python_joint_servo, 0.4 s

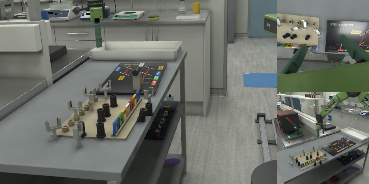R joints -8 51 83 0 47 8, 981 130 245, 0 0 -100, 0 -100 0, 104. Torso joints 849. Base. Camera 981 1707 546, -9 -94 -32, -99 11 -6
arm.servo_j([-0.140, 0.885, 1.445, -0.005, 0.812, 0.143])
arm.gripper.move(0.104)
torso.move(0.849)
base.move(0.000, 0.000, 0.000)

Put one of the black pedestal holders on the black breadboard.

arm.servo_j([-0.139, 0.884, 1.446, 0.000, 0.811, 0.139])
base.move(0.000, 0.001, 0.007)
